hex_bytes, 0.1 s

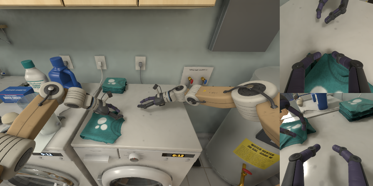R 8 441 501, -85 48 20, 32 18 93, 30, tips 0 -23 146, 0 23 147. L -111 441 424, 59 73 35, 51 0 -86, 26, tips 0 22 146, 0 -21 147. Base. Head -9 36. Camera 492, 0 59 81, 100 0 0

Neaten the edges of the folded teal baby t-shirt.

8147E583E81A7F97FCC3B8008008008008008008037F68037A57F7871CB4800800800800800800800800800800800
